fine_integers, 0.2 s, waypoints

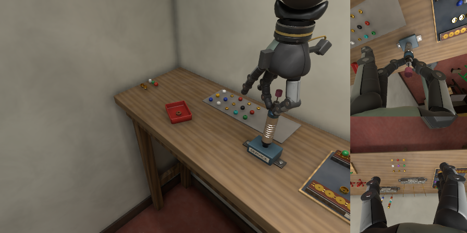R 476 -467 256, 0 0 -100, 0 100 0, 126, tips 0 -75 145, 23 74 147, 0 74 147, -23 74 147. L 623 34 155, 0 1 -100, -46 -89 -1, 8, tips 0 14 144, 23 -84 143, 0 -12 145, -23 -82 144. Base. Camera 220 -122 442, 50 61 -61, 74 -67 -7
47622,-46729,25610,-4,-31395,-28,12610,0,-7531,14509,2303,7365,14673,0,7365,14673,-2303,7365,14673,62319,3373,15509,-30450,7389,83,815,0,1362,14374,2303,-8412,14305,0,-1223,14546,-2303,-8189,14387,0,0,0

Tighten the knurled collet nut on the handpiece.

47645,-46740,25585,-3,-31393,-29,12610,0,-7528,14510,2303,7361,14675,0,7361,14675,-2303,7361,14675,62317,3415,15522,-30430,7392,106,41,0,-501,13456,2303,-8843,14008,0,1673,12946,-2303,-8153,14405,-9,2,5
